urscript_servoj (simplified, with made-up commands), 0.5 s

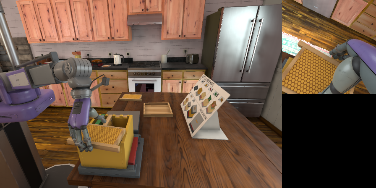R joints 39 101 180 -14 -86 76, 594 -465 187, 30 23 -93, -32 -89 -33, 93, tips 15 -11 121, 21 103 119, 4 103 122, -12 108 118, -28 97 101. Torso joints 696. Base. Camera 716 -886 494, 8 93 -37, 99 -10 -3
servoj([0.6772, 1.7632, 0.180, -0.2468, -1.4979, 1.3244])
rq_move(0)
set_thumb([0.015, -0.011, 0.121])
set_index([0.021, 0.103, 0.119])
set_middle([0.004, 0.103, 0.122])
set_ring([-0.012, 0.108, 0.118])
set_little([-0.028, 0.097, 0.101])
set_torso([0.696])
set_base([0.000, 0.000, 0.0000])

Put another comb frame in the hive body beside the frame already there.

servoj([0.8302, 1.7431, 0.223, 0.1298, -1.6307, 1.2436])
rq_move(63)
set_thumb([0.015, 0.002, 0.122])
set_index([0.021, 0.086, 0.124])
set_middle([0.004, 0.083, 0.123])
set_ring([-0.012, 0.087, 0.120])
set_little([-0.028, 0.089, 0.104])
